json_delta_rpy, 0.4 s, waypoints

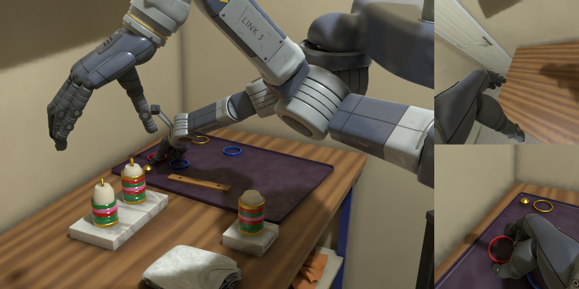R 289 -877 18, 50 -37 -79, -59 -81 0, 44, tips 16 6 124, 15 87 126, 6 44 74, -10 40 66, -21 39 59. L 513 -39 453, 0 0 -100, -100 0 0, 96, tips 15 12 123, 21 -106 124, 4 -106 125, -13 -107 122, -28 -104 102. Base. Camera 571 643 721, -27 -88 -40, -95 30 -1

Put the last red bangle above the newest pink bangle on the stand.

{"right": {"position": {"x": 0.5, "y": -0.4, "z": -1.3}, "rotation": {"roll": 0.0, "pitch": 0.0, "yaw": -0.1}, "grip": 0.36, "thumb": {"thumb_x": 0.0, "thumb_y": 6.5, "thumb_z": 0.0}, "index": {"index_x": 1.0, "index_y": -5.0, "index_z": 0.0}, "middle": {"middle_x": 0.0, "middle_y": 0.0, "middle_z": -2.5}, "ring": {"ring_x": 0.0, "ring_y": 0.0, "ring_z": -3.0}, "little": {"little_x": 1.0, "little_y": 0.0, "little_z": -3.0}}, "left": {"position": {"x": 0.0, "y": -0.3, "z": -0.1}}}
